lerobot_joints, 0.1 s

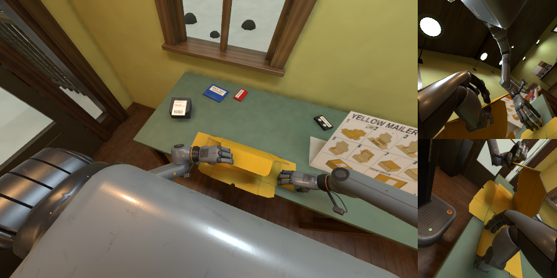R joints 37 84 -80 112 120 -30 -83, 373 -281 18, 2 1 -100, 9 100 1, 71, tips 17 4 124, 27 90 125, 6 92 125, -16 90 121. L joints -16 38 -39 105 -31 51 37, 333 7 170, 32 -86 -40, 4 43 -90, 0, tips 15 -31 110, 24 -46 104, 6 -45 63, -14 -43 56. Torso joints 738. Base. Head 21 60. Camera 110 24 696, 47 18 -87, 36 -93 0
{"right_j1.pos": 36.8, "right_j2.pos": 83.9, "right_j3.pos": -79.5, "right_j4.pos": 111.6, "right_j5.pos": 119.7, "right_j6.pos": -29.5, "right_j7.pos": -82.8, "right_grip.pos": 74, "right_thumb_x.pos": 16.8, "right_thumb_y.pos": 3.7, "right_thumb_z.pos": 124.0, "right_index_x.pos": 27.5, "right_index_y.pos": 89.8, "right_index_z.pos": 124.8, "right_middle_x.pos": 5.6, "right_middle_y.pos": 92.3, "right_middle_z.pos": 124.7, "right_ring_x.pos": -16.4, "right_ring_y.pos": 89.9, "right_ring_z.pos": 121.2, "left_j1.pos": -16.2, "left_j2.pos": 38.1, "left_j3.pos": -39.3, "left_j4.pos": 104.7, "left_j5.pos": -31.0, "left_j6.pos": 51.1, "left_j7.pos": 36.6, "left_grip.pos": 0, "left_thumb_x.pos": 15.1, "left_thumb_y.pos": -30.9, "left_thumb_z.pos": 110.2, "left_index_x.pos": 23.9, "left_index_y.pos": -45.5, "left_index_z.pos": 103.9, "left_middle_x.pos": 5.6, "left_middle_y.pos": -45.1, "left_middle_z.pos": 63.2, "left_ring_x.pos": -13.6, "left_ring_y.pos": -43.2, "left_ring_z.pos": 56.0, "t1.pos": 737.9, "forward.pos": 0.0, "left.pos": 0.0, "turn_left.pos": 0.0, "pan.pos": 21.1, "tilt.pos": 60.1}

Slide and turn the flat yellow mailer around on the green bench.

{"right_j1.pos": 37.1, "right_j2.pos": 83.7, "right_j3.pos": -80.2, "right_j4.pos": 111.3, "right_j5.pos": 118.7, "right_j6.pos": -29.7, "right_j7.pos": -82.0, "right_grip.pos": 71, "right_thumb_x.pos": 16.8, "right_thumb_y.pos": 3.8, "right_thumb_z.pos": 124.0, "right_index_x.pos": 27.4, "right_index_y.pos": 90.3, "right_index_z.pos": 124.9, "right_middle_x.pos": 5.6, "right_middle_y.pos": 87.2, "right_middle_z.pos": 124.9, "right_ring_x.pos": -16.3, "right_ring_y.pos": 90.1, "right_ring_z.pos": 121.2, "left_j1.pos": -13.0, "left_j2.pos": 37.7, "left_j3.pos": -43.1, "left_j4.pos": 95.8, "left_j5.pos": -32.1, "left_j6.pos": 61.4, "left_j7.pos": 31.1, "left_grip.pos": 0, "left_thumb_x.pos": 18.8, "left_thumb_y.pos": -52.3, "left_thumb_z.pos": 97.5, "left_index_x.pos": 22.9, "left_index_y.pos": -32.5, "left_index_z.pos": 96.9, "left_middle_x.pos": 5.6, "left_middle_y.pos": -45.1, "left_middle_z.pos": 63.1, "left_ring_x.pos": -13.5, "left_ring_y.pos": -43.2, "left_ring_z.pos": 55.9, "t1.pos": 737.7, "forward.pos": 0.0, "left.pos": 0.0, "turn_left.pos": 0.0, "pan.pos": 21.1, "tilt.pos": 60.1}
